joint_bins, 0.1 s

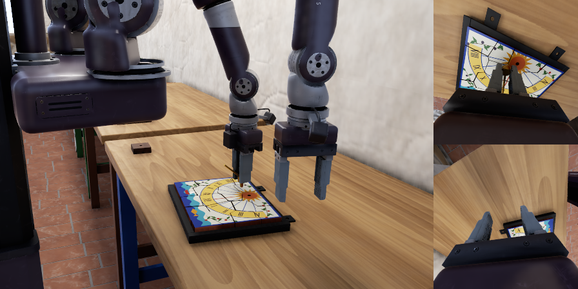R joints 27 43 11 127 -3 0 -95, 318 -319 145, -1 1 -100, -95 33 1, 62. L joints -37 40 54 65 -1 21 -143, 374 -42 70, 0 1 -100, 0 -100 -1, 19. Torso joints 886. Base. Camera -136 -828 431, 47 84 -29, 87 -49 1

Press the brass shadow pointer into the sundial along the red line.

128 128 128 128 128 128 128 168 126 132 125 124 128 132 120 1 128 128 128 128
